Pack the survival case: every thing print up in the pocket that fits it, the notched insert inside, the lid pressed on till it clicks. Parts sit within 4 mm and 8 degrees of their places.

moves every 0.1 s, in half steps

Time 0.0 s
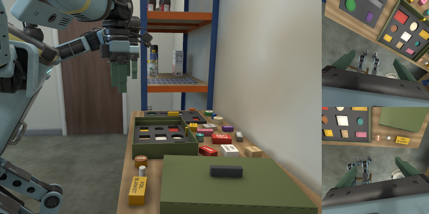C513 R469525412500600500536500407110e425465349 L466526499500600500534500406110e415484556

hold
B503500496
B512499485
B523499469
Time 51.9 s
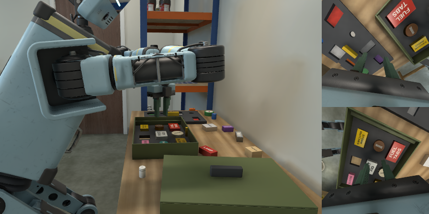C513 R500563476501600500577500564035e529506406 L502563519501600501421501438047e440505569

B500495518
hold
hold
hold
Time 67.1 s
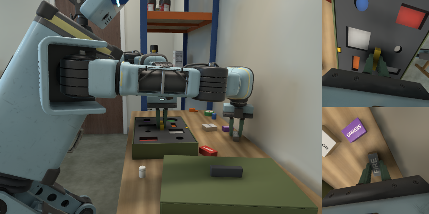C513 R576582469500600499598500479024e531520406 L499571461501600499400501492014e465511532

hold
hold
R500492500 L500500500500500500510
R496482499500498500500 L500500500500500500508
R485466500500492500500 L500492500
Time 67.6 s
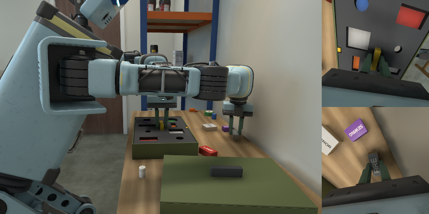C513 R575579469500600499598500480024e531519406 L499571461501600499400501492022e465511532

R473454500500482500500 L499480503
R449448499500470500500 L499464509
R427450500500458500500e504470461 L498452520
R416450502500450500500 L495456544
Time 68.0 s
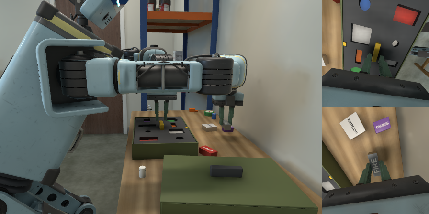C513 R563568469501600500600499506024e532513399 L499563465501600499400501493022e464507534

R408452502498446501500 L495468569e475478552
R406458503499444503500 L495484588e463484569
R406466501501444502500 L492494599
R408482500501444502500 L491500604
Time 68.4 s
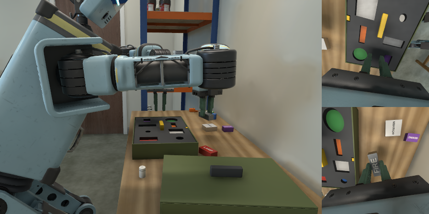C513 R542560469501600500588499547024e532508393 L497559485501600499400501492022e456504548

R406496501499444503500 L493502603
R406500503498444501500 L493500597
R406500503500444500500 L494502586
R408500500501444502500e500496513 L495506564503502501500e467500534
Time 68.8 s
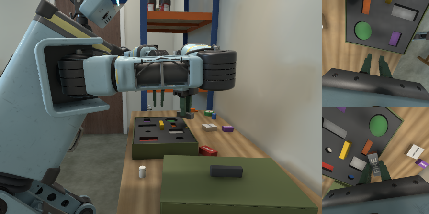C513 R524560470501600500565500576024e532509393 L496560503501600499400501492022e445507562

R410500500499444503500e500494519 L496512541e481500519
R410500500498446501500e500496525 L498514520
R408498502500446500500e499496530 L500512506
R408500502501446502500e498498534 L500508500
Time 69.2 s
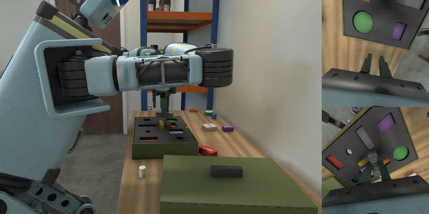C513 R504560470501600499527500596024e532508398 L495562509500600500400500493022e442507565

R415502502501448502500 L502504499
R431508501500458500500
R448516500498468501500 L500500500
R469526502499480503500
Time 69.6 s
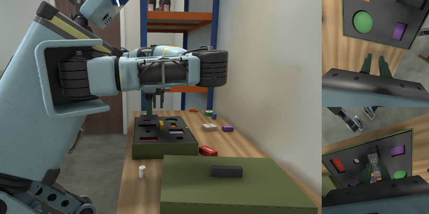C513 R487562470501600499492501600024e531509406 L495563509500600500400500493022e442508565

R485532500501492502500
R496526499
R500514500500500500500
R500506500
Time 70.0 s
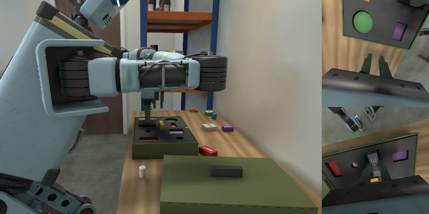C513 R486567470500600499491501600024e531512408 L496563509500600500400500493022e442508565

R500502500
hold
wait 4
R501500502
R501500504
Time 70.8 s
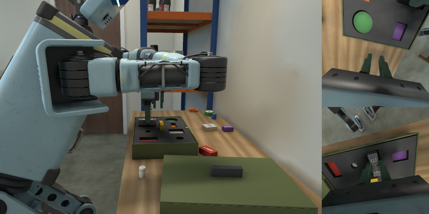C513 R486567470500600499491501600024e531513408 L495563509500600500400500493022e442508565

R500502506
R499504504502500499500
R501506502
R500508500
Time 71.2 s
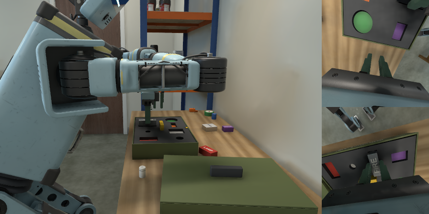C513 R486568471501600500491500600024e531513408 L495563509500600500400500493022e442508565

R500510500
R500512500
R500512500
R500508500
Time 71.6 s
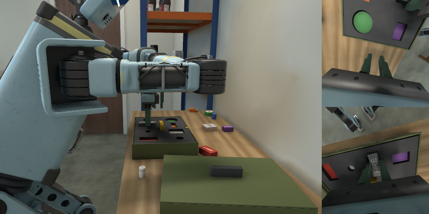C513 R486571471501600500491500600024e531515408 L495563509500600500400500493022e442508565

R500504500
hold
hold
hold
R500500500500500500504
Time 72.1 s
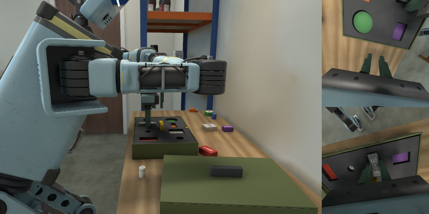C513 R486571471501600500491500600024e531515408 L495563509500600500400500493022e442508565

hold
R500496500
R502488499
R509474501
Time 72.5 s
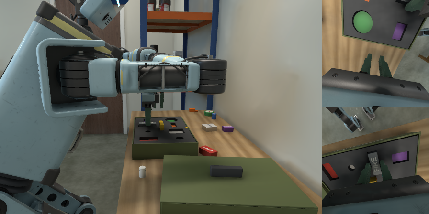C513 R487569471501600500491500600028e531515408 L495563509500600500400500493022e442508565

R521460506
R541464516500498500500e501472489
R565480525500494500500
R583492530500494500530
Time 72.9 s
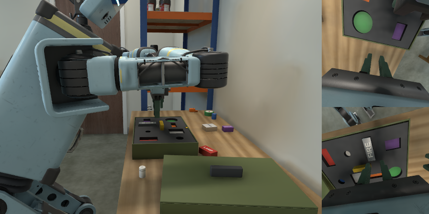C513 R498563475500600500488500599028e531510406 L495563509500600500400501493022e442507565

R593498533500494500500
R598498536500494500500
R596500536500494500500
R596500536501492497500e498496513
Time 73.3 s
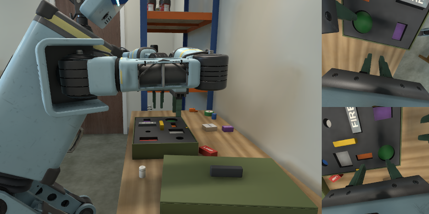C513 R519563483500600499483501599058e531511406 L495563509500600500400500493022e442507565

R598500538501492497500e497496522
R598504538502494499500e495500529
R600510537501494497500
R595522535501494497500
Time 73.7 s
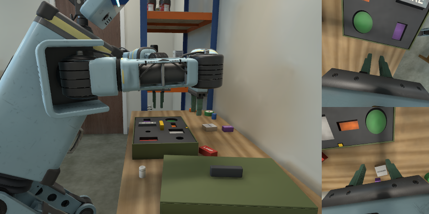C513 R541564491500600500478500598058e530511413 L495563509500600500400501493022e442507565

R589538535499494498500
R572546529499494498500
R550548520
R529540512
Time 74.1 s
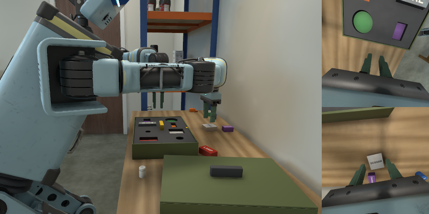C513 R554574495500600499475501597058e527517423 L496563509500600500400500493022e442508565

R511524507
R501512504
hold
hold
hold
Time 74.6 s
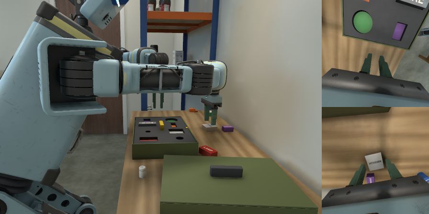C513 R555576496500600499475501597058e526518425 L495563509500600500400500493022e442508565

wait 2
R499508498500498500500
R499518498
R499524498
R500524500e499504503
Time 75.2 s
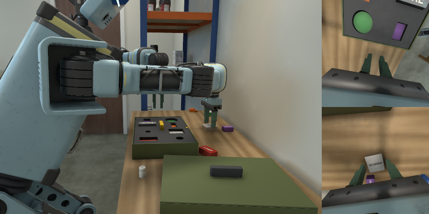C513 R555579496500600499474501597058e526520424 L495563509500600500400500493022e442508565

R500516500
R500506500
hold
R500502500500500500487
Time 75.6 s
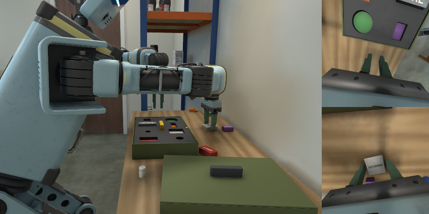C513 R555582496500600499474501597058e526520425 L495563509500600500400500493022e442508565

hold
hold
hold
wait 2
R500492500
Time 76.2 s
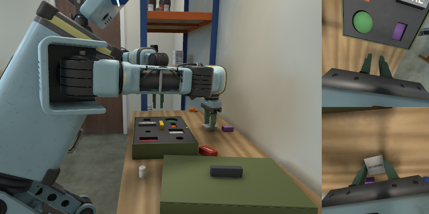C513 R555582496500600499474501597048e526520425 L495563509500600500400500493022e442507565

R497480499
R491464490
R481452479501502502500
R464444461501506502500
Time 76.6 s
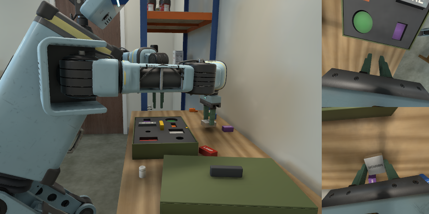C513 R554576494500600499474501597048e528517421 L496563509500600500400500493022e442507565

R447448446500506500500
R437456436500508500500e519474421
R431466430500508500500e514478418
R428480426498508501500e508490422
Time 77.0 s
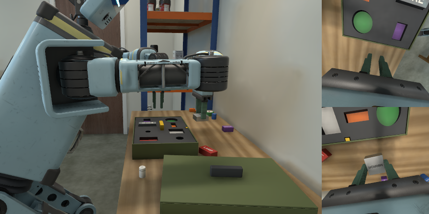C513 R542566482501600500480500598048e532512403 L495563509500600500400500493022e442508565

R428494426499508503500e505500429
R429500428499508503500e501498430
R429500428499508503500
R434500433501508502500
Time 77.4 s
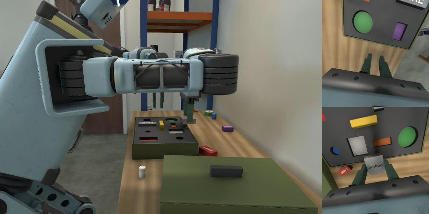C513 R525564464501600500486500599048e532511387 L496563509501600500400501493022e442507565

R441504441499508503500
R457508459498506501500
R473514475
R486516488
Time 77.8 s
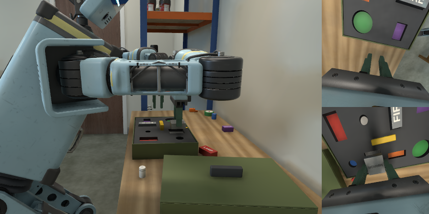C513 R515565455501600500491500600048e531513379 L495563509500600500400500493022e442507565

R496514495
R499508498
hold
hold
hold
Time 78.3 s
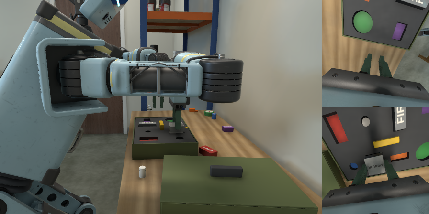C513 R515567454501600500491500600048e531514379 L496563509500600500400500493022e442507565

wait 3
R503502501500502500500
R503504503
R501508502
R500510500
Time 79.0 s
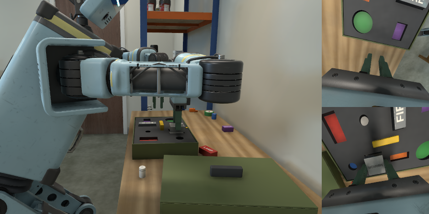C513 R515568454501600500491500600048e531514379 L496563509500600500400500493022e442507565

R500512500
R500514500
R500510500
R500506500
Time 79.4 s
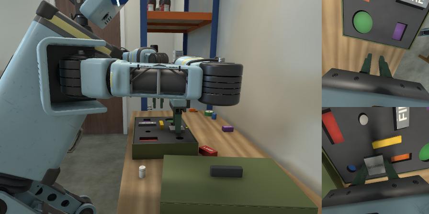C513 R515571454501600500491500600048e531516379 L496563509500600500400500493022e442507565

hold
hold
hold
R500500500500500500504
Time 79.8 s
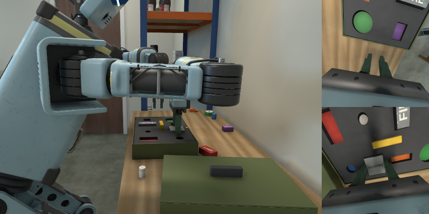C513 R515571454501600500491500600048e531516379 L495563509500600500400500493022e442507565

hold
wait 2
R500496500
R500490500e501488502
R500480500e500482500
